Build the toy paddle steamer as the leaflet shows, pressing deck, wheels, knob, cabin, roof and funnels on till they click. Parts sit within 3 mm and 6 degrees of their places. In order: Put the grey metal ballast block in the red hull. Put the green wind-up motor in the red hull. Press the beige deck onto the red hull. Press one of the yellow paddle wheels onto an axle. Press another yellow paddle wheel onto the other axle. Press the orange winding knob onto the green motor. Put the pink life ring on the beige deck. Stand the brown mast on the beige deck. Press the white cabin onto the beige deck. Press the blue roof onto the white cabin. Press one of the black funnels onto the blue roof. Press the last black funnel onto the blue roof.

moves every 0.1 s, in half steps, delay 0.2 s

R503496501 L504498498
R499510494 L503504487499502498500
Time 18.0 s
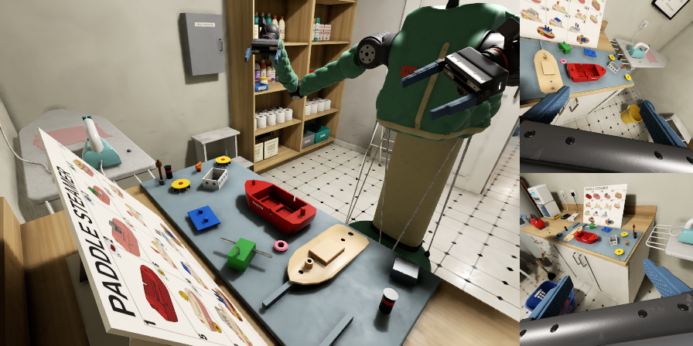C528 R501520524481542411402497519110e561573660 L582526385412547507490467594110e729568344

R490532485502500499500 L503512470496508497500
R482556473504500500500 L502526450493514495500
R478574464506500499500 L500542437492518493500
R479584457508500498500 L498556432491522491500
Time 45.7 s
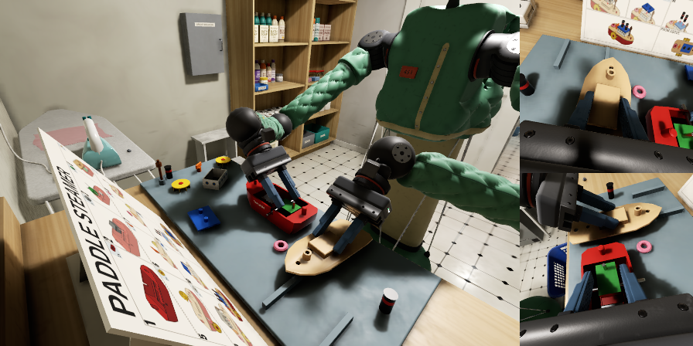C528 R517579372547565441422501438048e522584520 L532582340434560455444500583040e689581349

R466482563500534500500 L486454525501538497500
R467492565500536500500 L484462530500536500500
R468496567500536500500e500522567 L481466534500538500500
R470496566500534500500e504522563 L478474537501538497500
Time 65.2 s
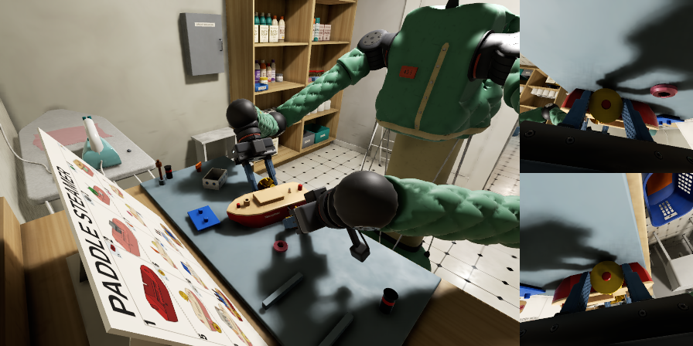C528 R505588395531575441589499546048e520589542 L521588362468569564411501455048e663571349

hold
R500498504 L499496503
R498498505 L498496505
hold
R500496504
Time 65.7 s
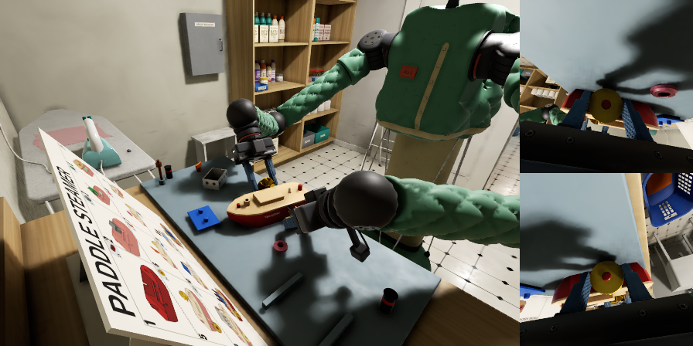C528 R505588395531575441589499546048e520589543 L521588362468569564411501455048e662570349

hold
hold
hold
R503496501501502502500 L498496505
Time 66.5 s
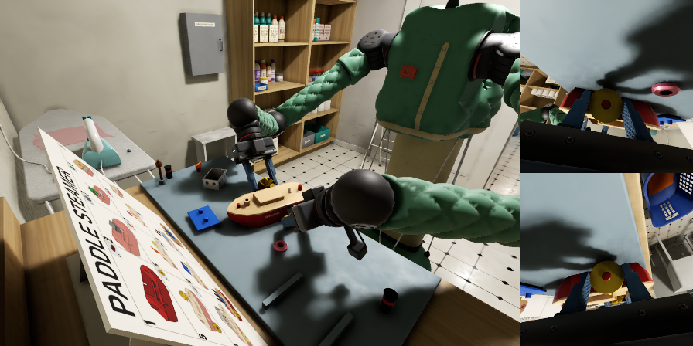C528 R505588395529576442589500545048e520589542 L520588364468570564411501455048e662571349

R505496493 L495496513
R507496492 L495496513
R507498492 L495496513
R505496496
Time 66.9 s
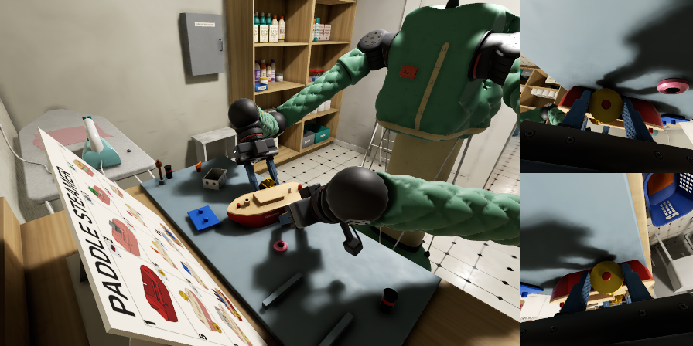C528 R506588393530576442589500545048e520589540 L519588366468570564411501455048e661571350

R502496499 L500496504
hold
hold
R505498496 L496498511
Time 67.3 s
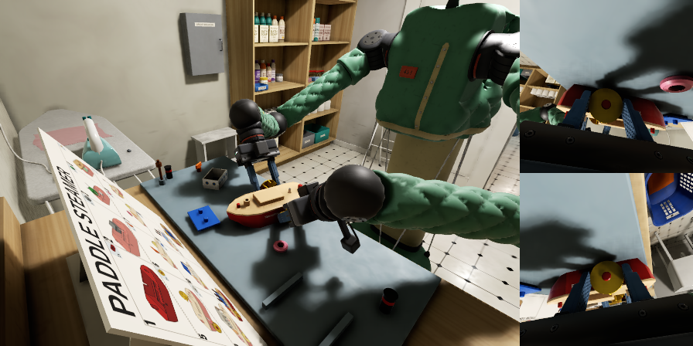C528 R506588392529576441589500545048e520589539 L519588367468570564411501455048e660571350

R509498487 L493498517
R513500480 L490498525
R517500476 L487500533
R518500473 L485502537501500502500
R522500472 L484502539
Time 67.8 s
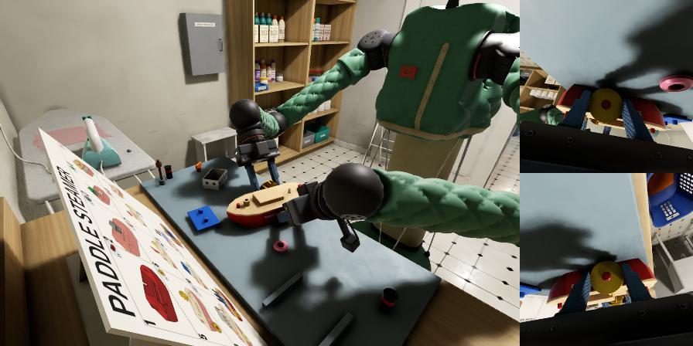C528 R506588391529577443589500545048e520588538 L519588367468571563411501455048e660570350

hold
R520498477 L485504538
R520498477494500496500
hold
R518498478 L487502537
R514498487 L492500524
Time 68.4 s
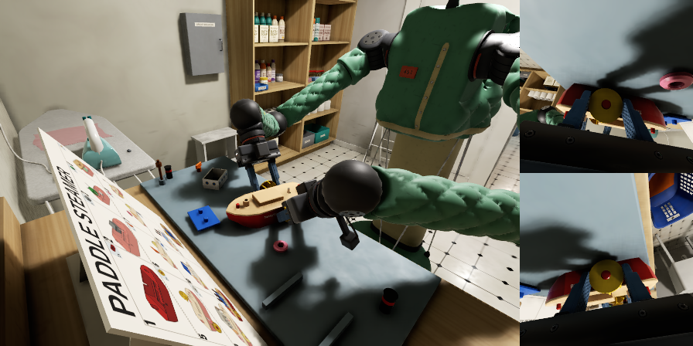C528 R506588390528578443590500544048e520588537 L518588367468572562411500454048e660570350

R506496495494500496510 L497496513504502503510
R504496498 L499496507
R503496501
L503498501503500501500
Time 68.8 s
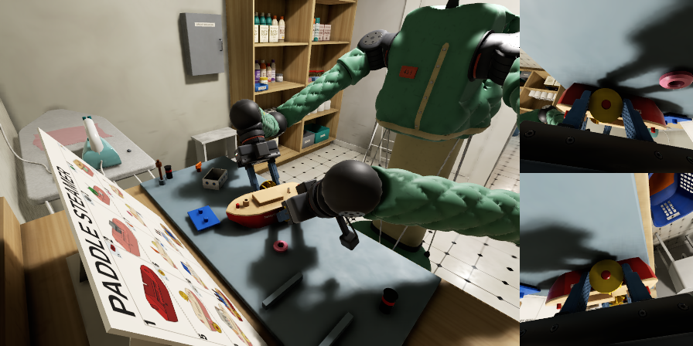C528 R507588390529576442590499544057e520588537 L518587368468571563411500455058e660570350

hold
hold
R500492504 L502492499
R496474511500498500500 L505476493
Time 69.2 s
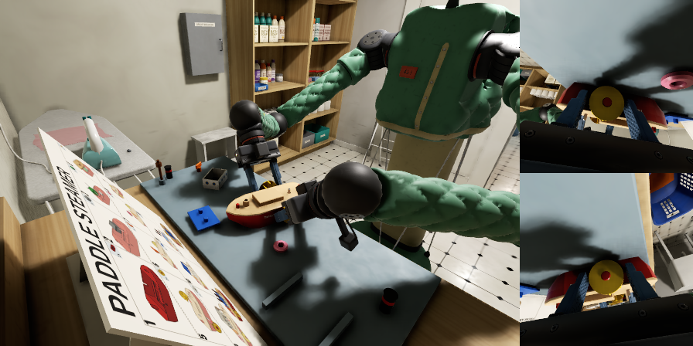C528 R507588390530576442590499544058e520589538 L518588367468570564411500455058e660570350

R494458519501496502500 L509460487497502499500
R492458524507486505500 L510464488491510495500
R489468528515476508500 L510476493483520493500
R484478530516472510500 L508488494479526493500
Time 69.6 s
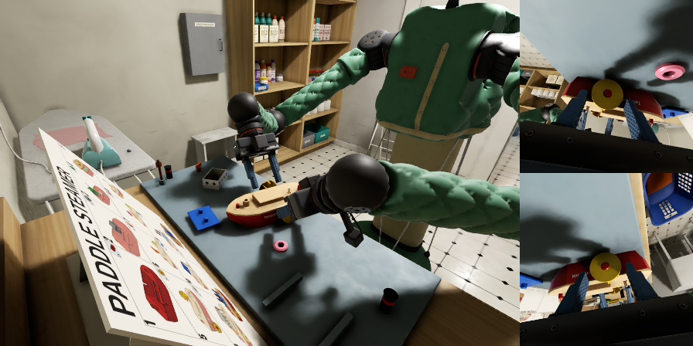C528 R506583393530577443588500547058e519586538 L519583365470571563410500456058e660568349

R482486531517470512466 L508490494479528493500
R482492531518470514500 L511492495477526494500
R484492530516472514500 L510492493475526494490
R484494530513472514500 L509492491476526496500
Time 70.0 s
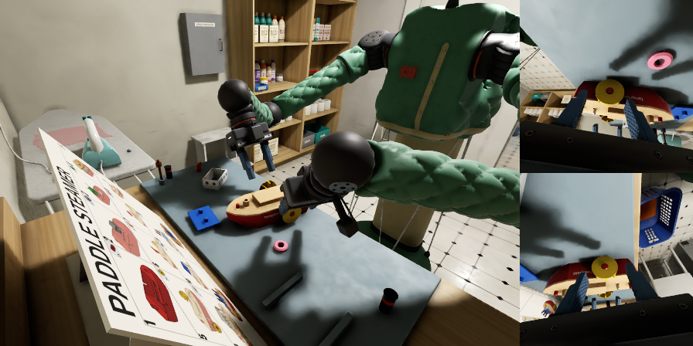C528 R501579399534586463574500567041e512574535 L521580363487583554403500477058e653558347

R481494529512470514500 L509494491476526496500
R478496528512470516500 L509496491477526498500
R478496528512470516500e483454488 L507494492476528501500
R478496528511472517500e479444497 L508496489476526501500
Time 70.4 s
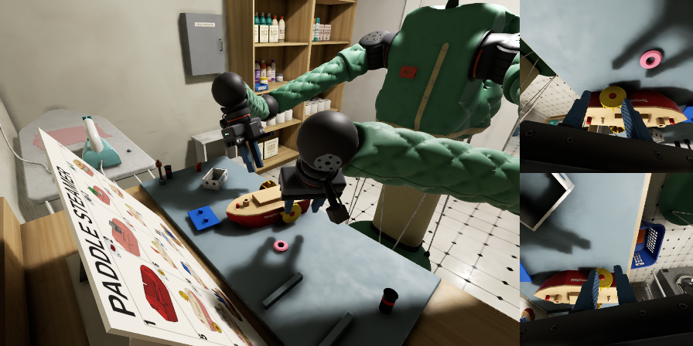C528 R498578404531592477560500580024e509568535 L523580361498591542400500494048e650553346

R477494529510472520500e481448498 L508496489476526501500
R478496528507470519500e482450500 L508496489477526503500
R479498526507470519500e481446503 L506498490478526504500
R476496528507470519500e487458500 L505496488477528507500
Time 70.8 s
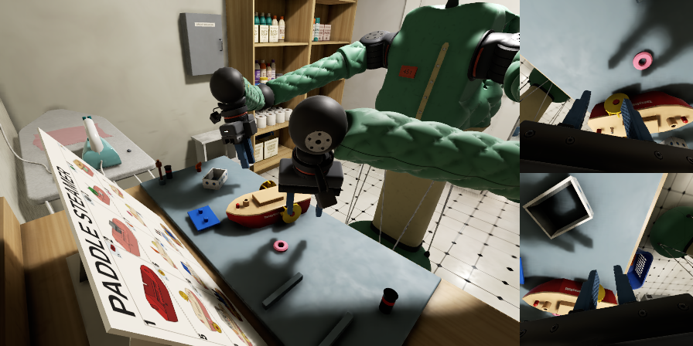C528 R492578411521597491538500593024e503554537 L525580358504597523401500517048e648546345

R477496527505470520500e491470500 L505498488477528507500
R477498527505472520500e495480503 L505498488477526507500
R475498526503472521500 L505498488478526509500
R477496522501470520500 L504498489478526511500
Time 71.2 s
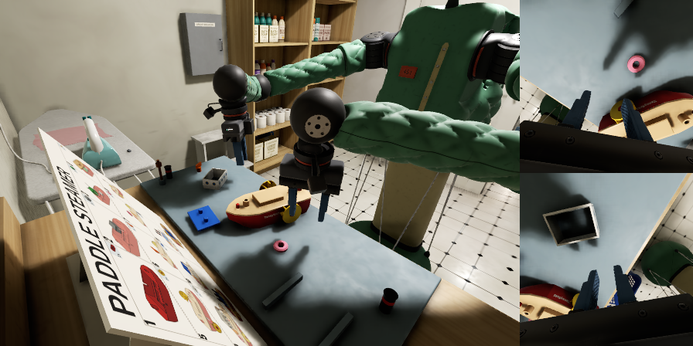C528 R486578417507600499516500599024e500546541 L525580355502600505407500537048e650542343

R477496522501470520500 L502500490479526512500
R476498523501472520500 L504500489481526511500
R477496520499472521500 L504500489482526513500
R475496521497470521500 L500498491481526516500
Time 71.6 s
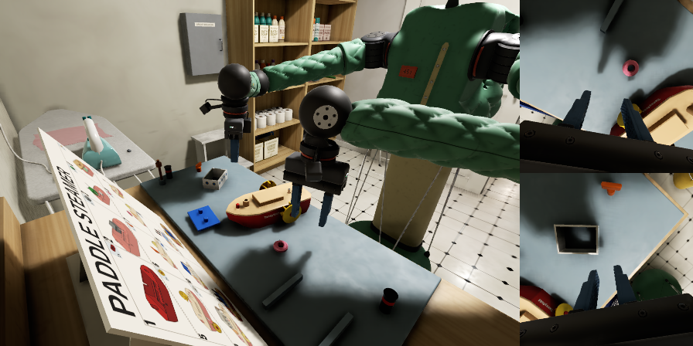C528 R481579421492600500494500600024e499543546 L526581352493599489416500555048e655540341

R477496520494470521500 L500498491481526516500
R477496522494472519500 L501498493483526515500
R478496520494472519500 L501498493484526517500
R478496520494470519500 L498500492485526519500
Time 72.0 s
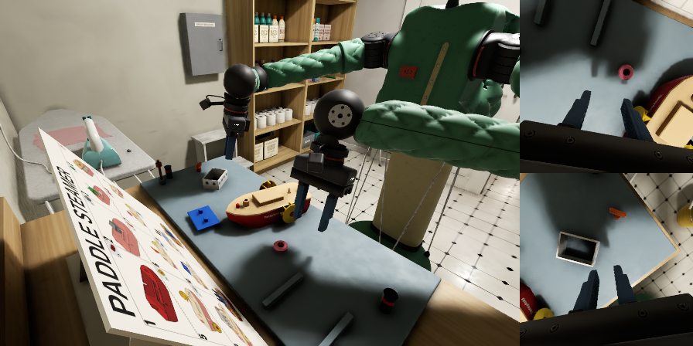C528 R475578426478597493472500596024e497541555 L526581350479595479429500570048e662540338

R478496518494470519500e503518534 L498500492485528519500
R478496518491472518500e505522533 L496498493487526520500
R479496517488472517500 L496500493487526520500
R480496519488472517500 L496500495488526521500
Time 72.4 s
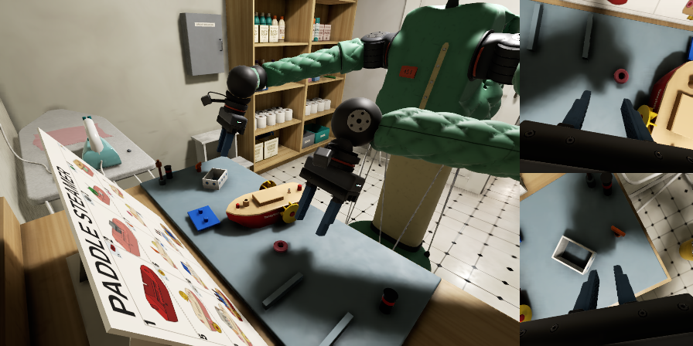C528 R470578429467592481451500587024e498542565 L525581348461588474445500583048e671542336

R480496519488470517500 L496500497490526521500
R479496517487470515500 L495500498491528522500
R478496515486470513500 L493500499492526524500
R479498517485470514500 L491500500494526523500
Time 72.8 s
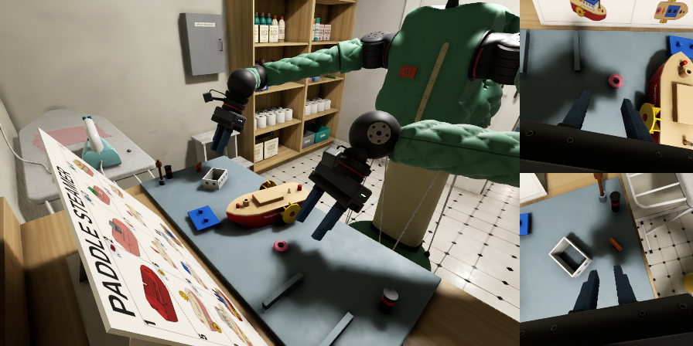C528 R466578432462587467435500576024e498542575 L524582347445580476461500592048e677544335

R481496516482470513500 L489500501494526523500
R482496513483472511500 L487500502495524522500
R482496513483472511500 L487502504496522520500
R480498514483470511500 L492502502497514513500
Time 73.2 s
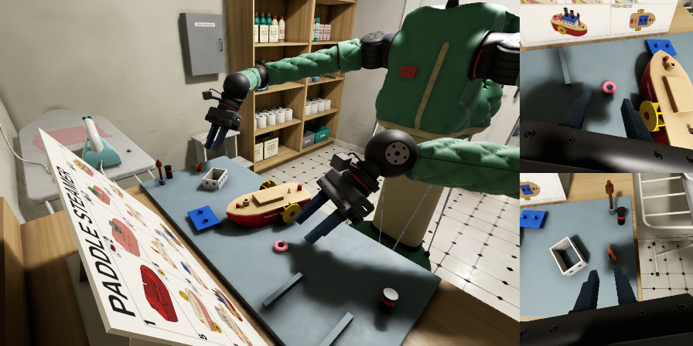C528 R461578436464577447418501557024e501544590 L521582347427567486481500598048e687548335

R481502511482470509500
R483504502482474509500
R488508493486478507500
R494506492491488504500
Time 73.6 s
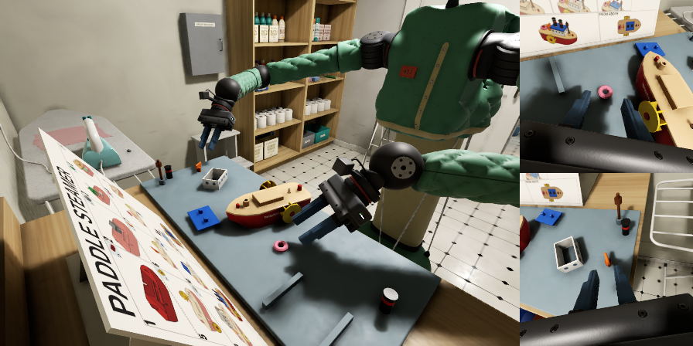C528 R456579438472566431407500538024e504545598 L520583347422562490488500599048e688549335

hold
R503496501500500500500
hold
R503496501
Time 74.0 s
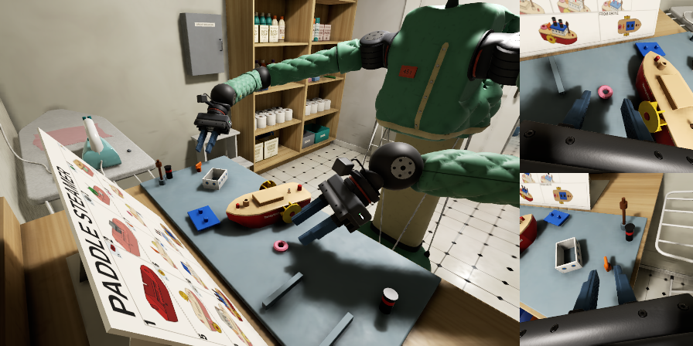C528 R455580437475563427405500533024e504547599 L519583347422562490488500599048e688549335

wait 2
R504498498 L503498501
L504500498
R504496498
hold
